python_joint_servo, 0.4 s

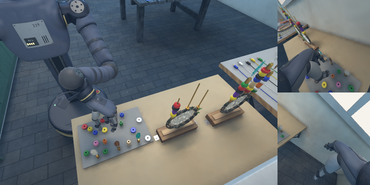R joints 99 51 -67 108 -107 95 -127, 540 -220 1035, 0 0 -100, 100 0 0, 96, tips 15 -12 123, 21 106 124, 4 106 125, -13 107 122, -28 104 102. L joints 49 12 -31 95 -4 -112 87, 641 173 852, 29 -17 -94, -49 -87 1, 18, tips 15 -24 124, 15 -70 125, 6 -43 74, -10 -41 66, -21 -39 59. Torso joints 549. Base. Camera 907 179 1362, -57 27 -77, 41 91 2
right.servo_j([1.723, 0.891, -1.177, 1.890, -1.860, 1.662, -2.217])
right.gripper.move(0.096)
right.move_thumb(0.015, -0.012, 0.123)
right.move_index(0.021, 0.106, 0.124)
right.move_middle(0.004, 0.106, 0.125)
right.move_ring(-0.013, 0.107, 0.122)
right.move_little(-0.028, 0.104, 0.102)
left.servo_j([0.852, 0.201, -0.545, 1.656, -0.065, -1.957, 1.511])
left.gripper.move(0.018)
left.move_thumb(0.015, -0.024, 0.124)
left.move_index(0.015, -0.070, 0.125)
left.move_middle(0.006, -0.043, 0.074)
left.move_ring(-0.010, -0.041, 0.066)
left.move_little(-0.021, -0.039, 0.059)
torso.move(0.549)
base.move(0.000, 0.000, 0.000)

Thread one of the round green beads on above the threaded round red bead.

right.servo_j([1.721, 0.892, -1.178, 1.892, -1.861, 1.661, -2.216])
left.servo_j([0.823, 0.035, -0.659, 1.504, -0.178, -1.898, 1.652])
left.move_thumb(0.015, -0.023, 0.124)
left.move_middle(0.006, -0.043, 0.073)
left.move_ring(-0.010, -0.040, 0.065)
